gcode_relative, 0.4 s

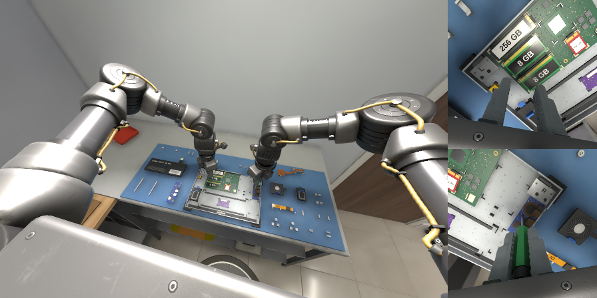R 488 -45 120, 0 0 -100, 73 -68 0, 16. L 493 180 99, 0 0 -100, -81 -59 0, 30. Base. Head 14 48. Camera 127 19 700, 65 16 -74, 24 -97 0

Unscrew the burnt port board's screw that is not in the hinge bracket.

T1 G91 G1 X0.7 Y-0.7 Z0.2 A-0.1 B-0.1 C-47.8 S0.0
